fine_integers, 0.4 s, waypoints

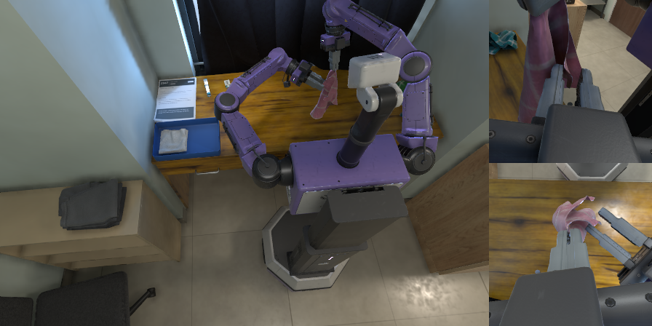R 482 -68 371, -40 -9 -91, -20 98 0, 2. L 461 -29 296, -57 -79 -21, -81 59 0, 18. Base. Camera -342 318 1179, 47 0 -88, -8 -100 -4
48182,-6783,37060,2768,-27127,641,162,46122,-2944,29561,8319,-16290,6729,1821,0,0,0

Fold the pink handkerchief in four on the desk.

48168,-6777,37087,2786,-27124,645,0,46122,-2936,29560,8318,-16290,6730,1821,21,0,4
